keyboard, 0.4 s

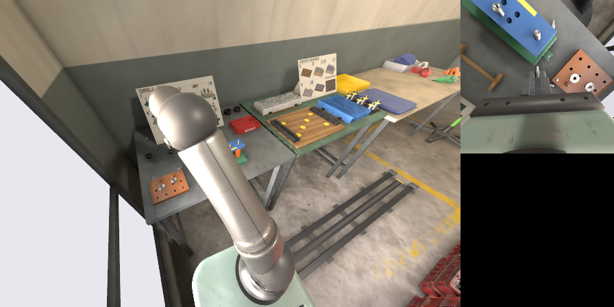R -192 503 489, 27 96 -10, -30 -2 -95, 10. Base. Head -22 46. Camera 599, 0 72 69, 100 0 0

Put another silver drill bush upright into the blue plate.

> d38 r53 s1 i7 q1 j30 x10
